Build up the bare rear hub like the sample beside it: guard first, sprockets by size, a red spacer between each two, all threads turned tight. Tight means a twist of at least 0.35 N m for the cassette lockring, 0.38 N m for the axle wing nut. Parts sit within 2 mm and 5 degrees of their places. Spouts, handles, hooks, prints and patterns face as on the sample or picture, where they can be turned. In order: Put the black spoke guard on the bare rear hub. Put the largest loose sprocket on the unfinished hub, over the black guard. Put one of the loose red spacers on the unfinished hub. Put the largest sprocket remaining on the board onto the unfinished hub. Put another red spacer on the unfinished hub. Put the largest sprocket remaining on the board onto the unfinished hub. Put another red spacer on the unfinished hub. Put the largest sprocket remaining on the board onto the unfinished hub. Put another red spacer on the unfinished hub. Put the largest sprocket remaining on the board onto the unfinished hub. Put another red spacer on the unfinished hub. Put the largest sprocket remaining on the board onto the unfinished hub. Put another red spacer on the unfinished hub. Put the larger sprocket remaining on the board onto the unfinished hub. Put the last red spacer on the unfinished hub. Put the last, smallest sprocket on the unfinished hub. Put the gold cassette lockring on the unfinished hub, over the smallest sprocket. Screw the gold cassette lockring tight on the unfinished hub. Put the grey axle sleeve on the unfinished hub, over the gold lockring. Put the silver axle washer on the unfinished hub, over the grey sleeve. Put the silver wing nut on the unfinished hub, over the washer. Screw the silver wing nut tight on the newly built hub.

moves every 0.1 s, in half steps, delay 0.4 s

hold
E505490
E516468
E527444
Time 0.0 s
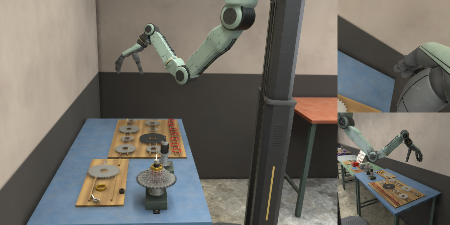C518 R447584701500600500401500510115t519487648i527625649m505626650r484626645e526578654

E532433
E527444
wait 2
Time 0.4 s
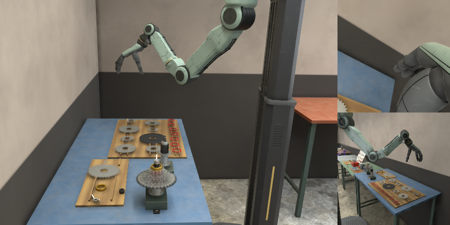C518 R447584701500600500401500510115t519487648i527625649m505626650r484626645e526578654

hold
hold
hold
hold
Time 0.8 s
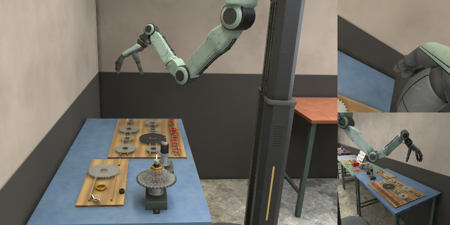C518 R447584701500600500401500510115t519487648i527625649m505626650r484626645e526578654

hold
B496500500
B485500500
B471500500
B463500500
B465500500
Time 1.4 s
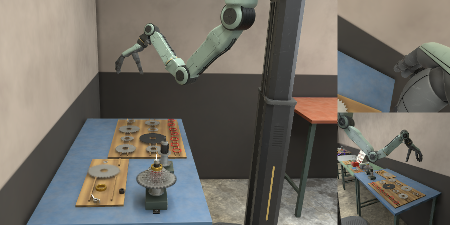C518 R447584701500600500401500510115t519487648i527625649m505626650r484626645e526578654

B475500500
hold
hold
hold
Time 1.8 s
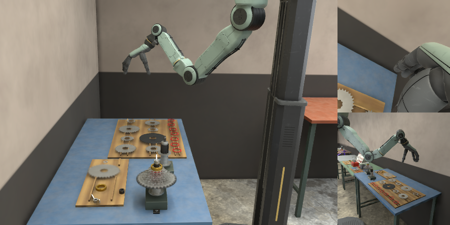C518 R463584700500600500401500510115t519487648i527625649m505626650r484626645e541578653

hold
hold
hold
hold
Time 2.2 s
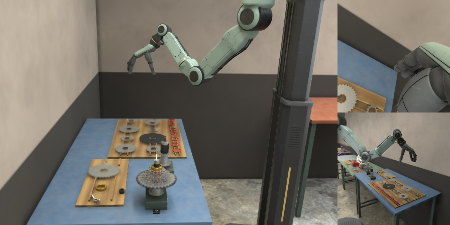C518 R464585700500600500401500510115t519487648i527625649m505626650r484626645e544578652

hold
Ri500501500
R502498500t500495498i500507497m500503498r500501500
Rt497485493i500520490m500512493r500507496
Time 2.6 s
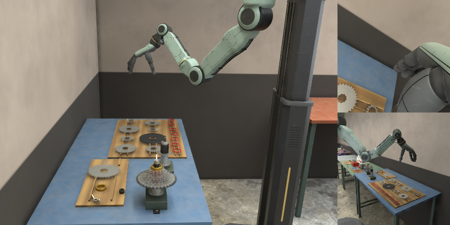C518 R465584700500600500401500510115t519487648i527625649m505626650r484626645e543578652

Rt500476485i500526482m500521486r500512492
Rt502475482i500525480m500521484r500522485
Rt500484486i500514486m500519484r500521484
Rt500493493i500507491r500513488
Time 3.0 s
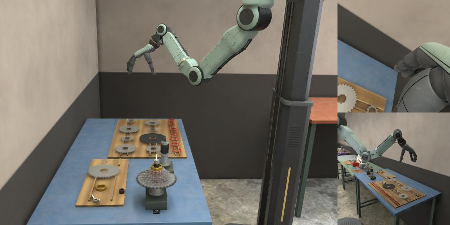C518 R464584700500600500401500510115t519485647i527627648m505627649r484627645e543578652

Rt499497496r500507492
Rr500505495
hold
R501500494t500502501i500498502m500497502r500499502
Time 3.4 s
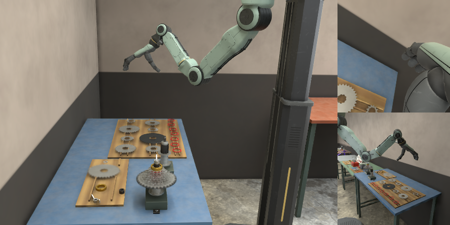C518 R464584700500600500401500510115t519458629i527654629m505653630r484650629e543578652

R508500475t500506504i500494506m500494506r500494506
R515504454500502500500t500509509i500491509m500491509r500490509
R524522435500504500500t500511510i500489510m500489510r500492507
R528542423500504500500t501507507i500497502m500498501r500495505
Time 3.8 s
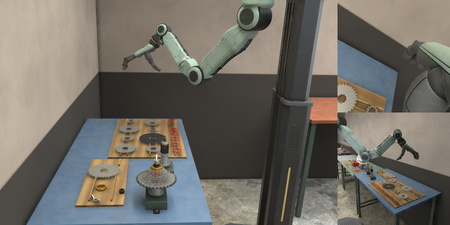C518 R464584700500600500401500510115t519456626i527655626m505656627r484656623e543578652

R528560421500504500500t501513507i500492504m500495501r500496503
R528570425500506500500t500499499i500497502m500497502r500498502
R527576429498506500500t500499499r500498501
R525580431498504500500t500497498
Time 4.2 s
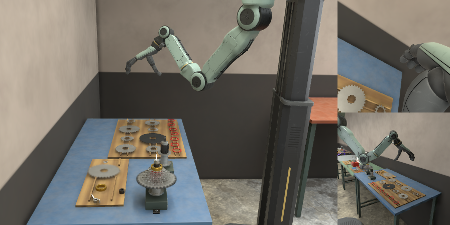C518 R468588688500600500401500512115t519466635i527645636m505645637r484646632e546584646

R522584435500504500500
R520588440500506500500t500502501i500499500m500499500
R520590444500506500500t500510505i500492503m500495501
R521590448500504500500t500498499i500501500m500501500
